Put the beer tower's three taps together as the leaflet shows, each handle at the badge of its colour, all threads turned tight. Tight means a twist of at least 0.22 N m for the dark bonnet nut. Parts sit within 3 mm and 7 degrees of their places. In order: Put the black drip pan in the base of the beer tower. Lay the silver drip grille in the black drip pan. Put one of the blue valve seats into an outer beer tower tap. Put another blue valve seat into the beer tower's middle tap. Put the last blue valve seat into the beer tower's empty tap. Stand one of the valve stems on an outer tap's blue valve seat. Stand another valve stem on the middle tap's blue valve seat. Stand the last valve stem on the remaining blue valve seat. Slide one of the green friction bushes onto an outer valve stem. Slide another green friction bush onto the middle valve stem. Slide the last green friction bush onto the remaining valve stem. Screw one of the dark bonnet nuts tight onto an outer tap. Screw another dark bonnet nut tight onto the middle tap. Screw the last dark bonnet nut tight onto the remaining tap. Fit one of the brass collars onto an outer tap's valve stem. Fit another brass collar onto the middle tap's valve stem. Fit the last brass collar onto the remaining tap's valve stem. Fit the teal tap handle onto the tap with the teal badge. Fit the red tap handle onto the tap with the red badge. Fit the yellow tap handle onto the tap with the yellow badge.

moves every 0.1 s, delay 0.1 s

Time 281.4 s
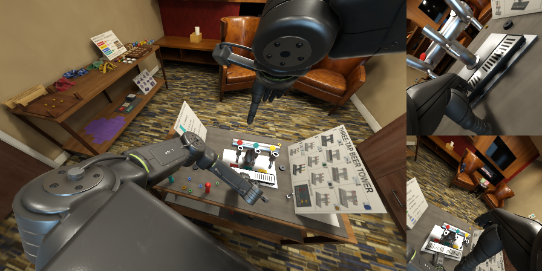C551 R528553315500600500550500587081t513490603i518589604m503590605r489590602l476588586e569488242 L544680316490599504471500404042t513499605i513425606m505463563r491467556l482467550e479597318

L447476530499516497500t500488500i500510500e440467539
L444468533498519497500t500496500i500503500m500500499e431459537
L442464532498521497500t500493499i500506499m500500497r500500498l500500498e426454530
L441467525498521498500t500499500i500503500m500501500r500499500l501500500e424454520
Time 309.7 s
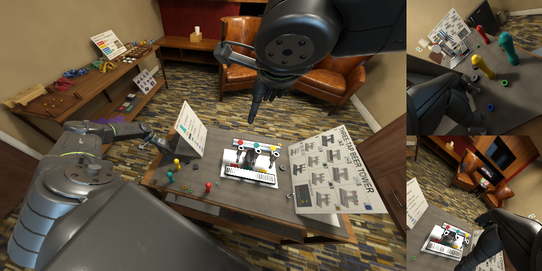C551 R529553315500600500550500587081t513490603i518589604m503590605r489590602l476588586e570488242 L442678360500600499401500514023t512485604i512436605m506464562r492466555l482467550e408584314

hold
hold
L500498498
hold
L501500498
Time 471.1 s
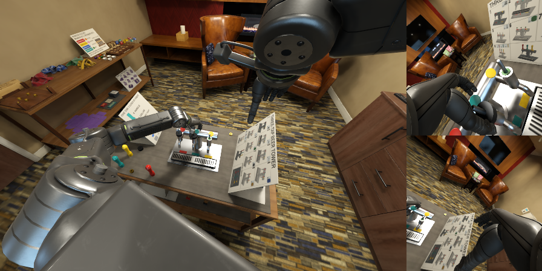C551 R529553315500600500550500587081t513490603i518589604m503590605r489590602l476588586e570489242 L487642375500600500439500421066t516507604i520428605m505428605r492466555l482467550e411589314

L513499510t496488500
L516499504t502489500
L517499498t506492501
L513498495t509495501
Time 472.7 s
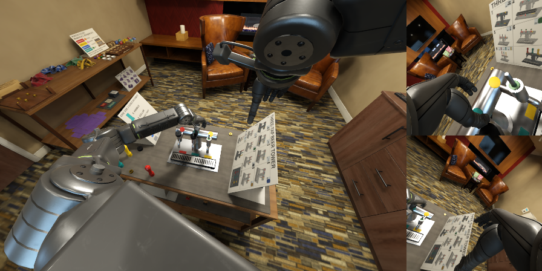C551 R529553315500600500550501587081t513490603i518589604m503590605r489590602l476588586e569488241 L493642377500600500439500421049t516490605i520428605m505428605r492466555l482467550e416592315

L497502481t497518498
L491501484t495517498
L487501489t491512498
L485500495
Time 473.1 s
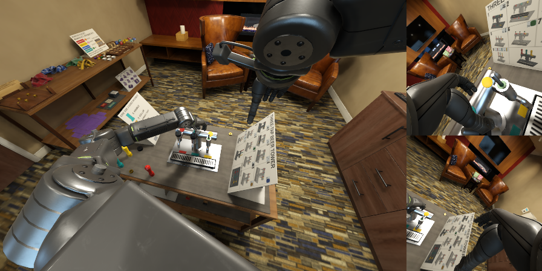C551 R528553315500600500550500587081t513490603i518589604m503590605r489590602l476588586e569488242 L492642372500600501439500421065t517505603i520428605m505428605r492466555l482467550e412591314

L486500500t494499500
L489500505t499490501
L492499509t501487502
L497499511t502489501
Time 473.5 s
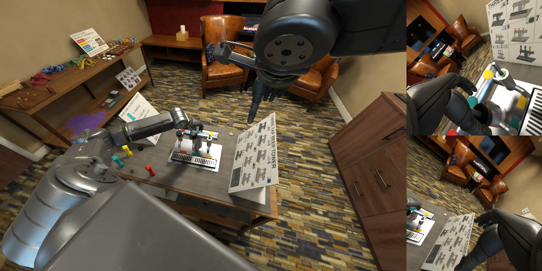C551 R529553315500600500550500587081t513490603i518589604m503590605r489590602l476588586e570488242 L487643372500600500439500421063t511504603i520428605m505428605r492466555l482467550e410589313

L502498513t501488501
L508499512t501487500
L514499510t504486500
L517499504t507487500
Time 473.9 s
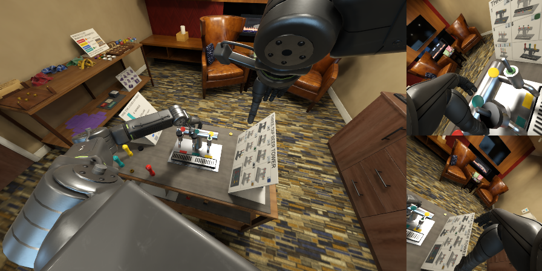C551 R529553315500600500550500587081t513490603i518589604m503590605r489590602l476588586e571489242 L488642377500600500438500421058t507498604i520428605m505428605r492466555l482467550e414590315

L518499497t509490501
L515499489t509495501
L511499485t508500501
L503499483t505504501
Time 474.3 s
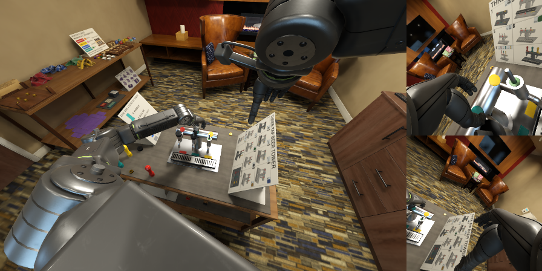C551 R529553315500600500550501587081t513490603i518589604m503590605r489590602l476588586e569488241 L492642376500600500438500421044t514484604i520428605m505428605r492466555l482467550e415592315

L498500484t502506501
L493500487t498507500
L489501490t495510500
L485500493t492510500
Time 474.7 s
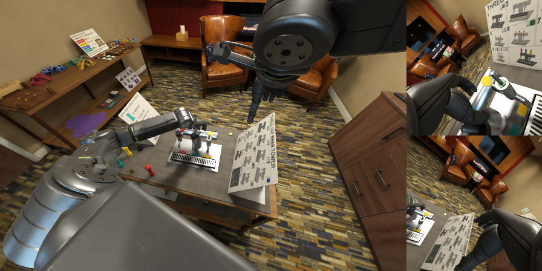C551 R529553315500600500550500587081t513490603i518589604m503590605r489590602l476588586e569488242 L492642372500600501439501421046t520486605i520428605m505428605r492466555l482467550e413592314

L480500494t491511499
L480498491t489508499
L483497489t488504499
L491497490t496499500
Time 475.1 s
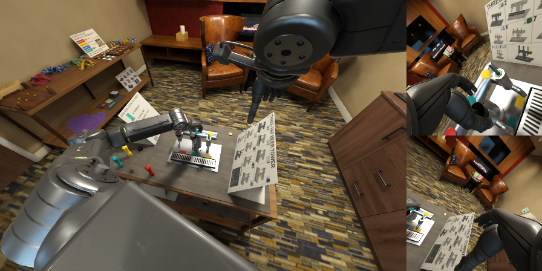C551 R529553315500600500550500587081t513490603i518589604m503590605r489590602l476588586e569488242 L486642369500600501439501421057t512498604i520428605m505428605r492466555l482467550e407588312

Lt501496500
Lt503496501
hold
hold
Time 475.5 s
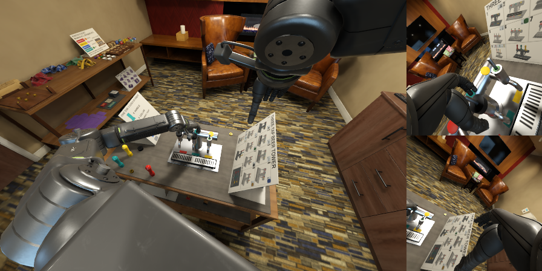C551 R529553315500600500550500587081t513490603i518589604m503590605r489590602l476588586e570488242 L485642367500600501439500421055t512495604i520428605m505428605r492466555l482467550e406587311

Lt501497500i500503500m500503500
Lt500496500i500505500m500505500
Li500505500m500505500
Lt500496500i500505500m500505500
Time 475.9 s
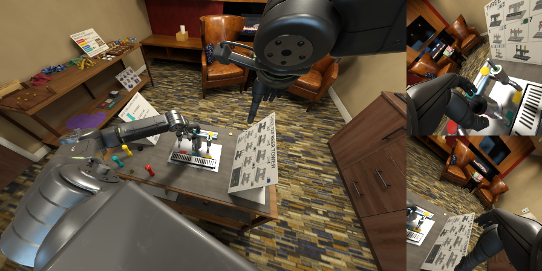C551 R529553315500600500550500587081t513490603i518589604m503590605r489590602l476588586e570488242 L485642367500600500439500421048t513492605i520431605m505431605r492466555l482467550e406587311

Lt500496500i500505500m500505500
Lt500496500i500505500m500505500
Lt500496500i500505500m500505500
Lt500496500i500505500m500505500
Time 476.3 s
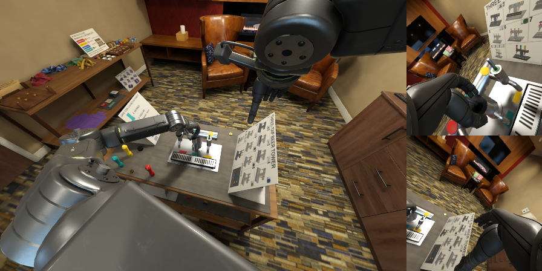C551 R529553315500600500550500587081t513490603i518589604m503590605r489590602l476588586e570488242 L485642367500600500439500421037t513487605i520437605m505437605r492466555l482467550e406587311

Lt500496500i500505500m500505500
Lt500495500i500505500m500505500
Lt500495500i500500499m500499500
Lt501492499i500504499m500503499
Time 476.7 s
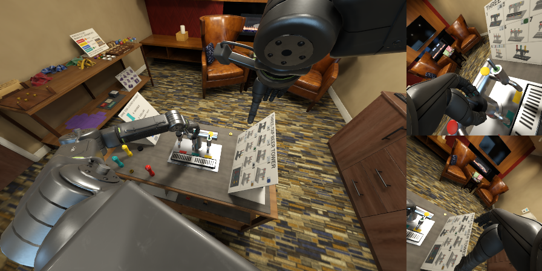C551 R529553315500600500550500587081t513490603i518589604m503590605r489590602l476588586e570488242 L485642367500600500439500421031t512484605i520440605m505440605r492466555l482467550e406587311

Lt502480494i499510497m499510496r500500498l500500498
Lt503469489i498517496m499516494
L500499499500501500500t503468487i498518494m499517493r500500497
L500499499500507500500t504467487i498519494m500517493l501500498
L500499499500514500500m500517493r500500498
L500498499500518500500i497519494r500500498l500500498
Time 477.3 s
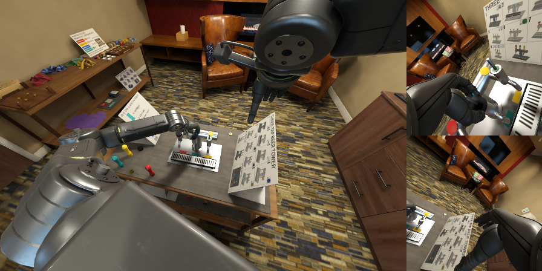C551 R529553315500600500550500587081t513490603i518589604m503590605r489590602l476588586e570488242 L484642367500600500435500424026t513481604i521442605m505442605r492466552l482467547e405586311

L500498499500518500500r500500498l500500498
L500499499500518500500
L500498498500517500500r500500498l500499498
L500499498500517500500t501474491i497515495m500513495r500499498
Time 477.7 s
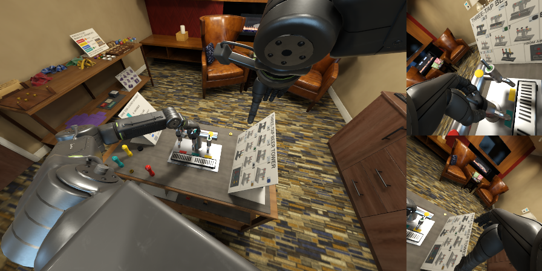C551 R529553315500600500550500587081t513490603i518589604m503590605r489590602l476588586e570488242 L484642367500600500419500441026t514481605i521442605m505442605r492467550l482467545e405583312

L500499498500517500500t500477493i497514496m500512496
L500499498500517500500r500499498l500499499
L500499498500517500500t501473491i497516495m500513495
L500499498500517500500t500475491i498515495r500499499
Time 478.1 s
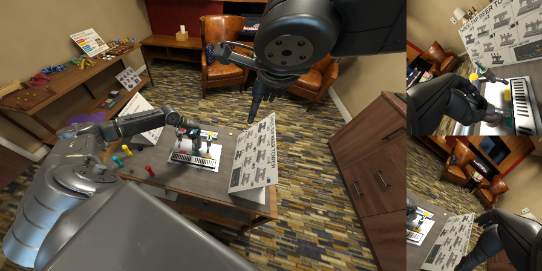C551 R529553315500600500550500587081t513490603i518589604m503590605r489590602l476588586e570488242 L484642367500600500409500459027t514481605i520442605m505442605r492465548l482465543e406583314

L500499499500518500500t501472490i498517495m500514494
L500499499500519500500t500474491i498516495m500514495r500499499
L500498498500520500500t500477493i497514496m500512496
L500498498500520500500t500475492i497515496
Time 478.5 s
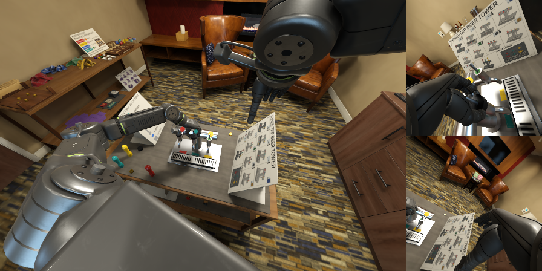C551 R529553315500600500550500587081t513490603i518589604m503590605r489590602l476588586e570488242 L484642367500600500402500481027t514481604i521442605m505442605r492464547l482465543e409584315

L500499498500521500500m500513495
L500499499500521500500t499477493i498515496m501512496
L500499498501522500500
L500498498501522500500
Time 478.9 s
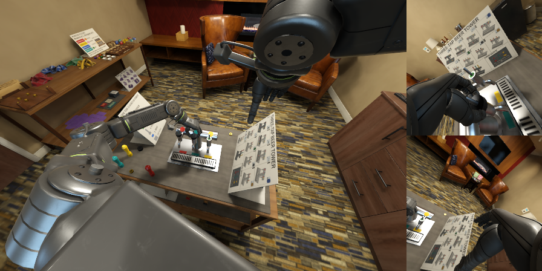C551 R529553315500600500550500587081t513490603i518589604m503590605r489590602l476588586e570488242 L484642367500600499400500507027t514481604i520441606m505442605r492464547l482465543e413586317

L500499498500521500500m500512495
L500499499500516500500
L500499499500511501500t500473491i498516495m500514495
Lt500470489i498518494m500515494
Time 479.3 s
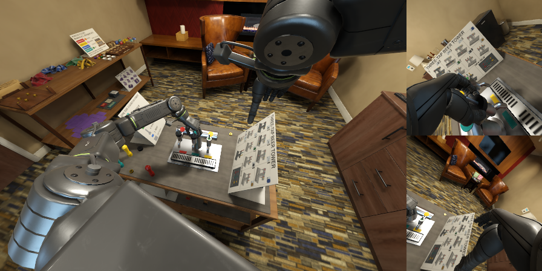C551 R529553315500600500550500587081t513490603i518589604m503590605r489590602l476588586e569488242 L484642367501600500405501530027t514481605i520441606m505442605r492464547l482465543e418588320

Lt500467487i497519493m499516493
L499499498500501500500
hold
hold
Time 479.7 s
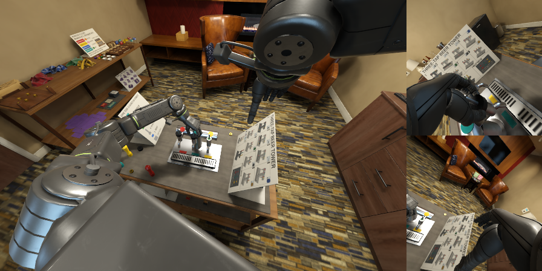C551 R529553315500600500550500587081t513490603i518589604m503590605r489590602l476588586e569488242 L484642367500600500406500534026t513481604i519442605m504442605r492464547l482465543e418588320

Lt500475492i499515496m501513495
L500498499t500491498i500505499m501505499
Lt500501500i500499500m500499500
Lt500501500i499499500
Lt499502500i499499500m500498500
